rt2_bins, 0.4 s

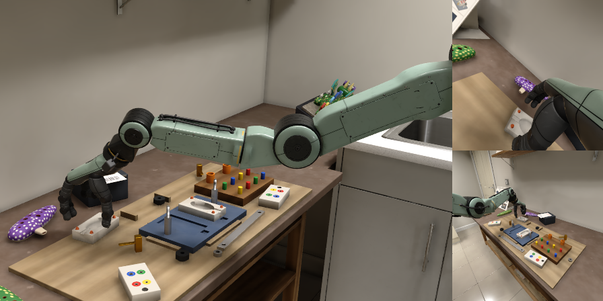R 666 577 868, 0 0 -100, 89 46 0, 80, tips 19 7 149, 31 105 150, 8 106 150, -13 48 79. Base. Camera -459 1140 1477, 71 -62 -33, -64 -76 5

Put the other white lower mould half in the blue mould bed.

0 129 129 113 128 128 124 97 128 132 128 128 126 128 128 124 128 128 128 128 128 128 128
